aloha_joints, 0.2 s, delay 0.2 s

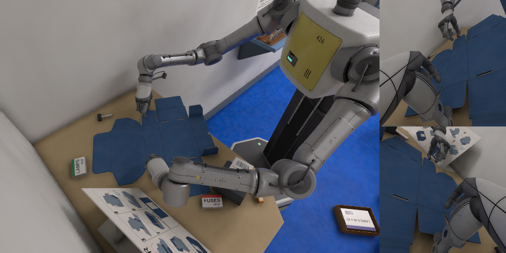R joints 40 26 -16 72 75 -69 -53, 740 -167 29, 10 25 -96, 36 89 27, 34, tips 14 15 123, 16 83 123, 7 47 80, -11 44 71. L joints 46 32 -32 65 97 -59 -61, 750 152 30, 10 -33 -94, -29 89 -34, 34, tips 14 -14 122, 16 -83 124, 7 -47 80, -11 -43 71. Torso joints 762. Base. Camera 776 581 814, -21 -60 -77, -96 28 4
[0.807, 0.567, -0.557, 1.135, 1.686, -1.037, -1.065, 0.33, 0.014, -0.014, 0.122, 0.016, -0.083, 0.124, 0.007, -0.047, 0.080, -0.011, -0.043, 0.071, 0.693, 0.445, -0.286, 1.258, 1.316, -1.209, -0.922, 0.32, 0.014, 0.015, 0.123, 0.016, 0.083, 0.123, 0.007, 0.047, 0.080, -0.011, 0.044, 0.071, 0.762, 0.000, 0.000, 0.000]

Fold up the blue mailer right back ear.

[0.809, 0.568, -0.557, 1.148, 1.683, -1.036, -1.049, 0.18, 0.015, -0.022, 0.122, 0.016, -0.083, 0.124, 0.007, -0.047, 0.081, -0.011, -0.043, 0.072, 0.694, 0.446, -0.286, 1.270, 1.316, -1.212, -0.908, 0.18, 0.015, 0.023, 0.122, 0.016, 0.083, 0.123, 0.007, 0.047, 0.080, -0.011, 0.043, 0.071, 0.762, 0.000, 0.000, 0.000]
